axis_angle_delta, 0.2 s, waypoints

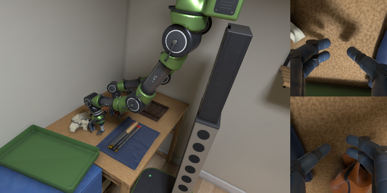R 492 -61 40, 19 -3 -98, 97 -13 19, 25, tips 0 -22 145, 12 20 147, -12 20 146. L 518 145 41, 20 -3 -98, -97 13 -20, 26, tips 0 22 145, 12 -21 146, -12 -21 146. Base. Camera -36 956 939, 25 -81 -52, -92 -37 13

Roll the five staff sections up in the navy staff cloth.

right position: -3.5 0.7 1.0; rotation: 0.11 0.99 0.00 3.7; gripper: 2.6; thumb: 0.0 -0.1 0.1; index: 0.0 0.1 0.0; middle: 0.0 0.1 0.0
left position: -3.5 0.7 1.0; rotation: 0.14 0.99 0.00 4.2; gripper: 2.7; thumb: 0.0 0.1 0.0; index: 0.0 0.0 0.0; middle: 0.0 0.0 0.0
base: 0.0 0.0 0.0
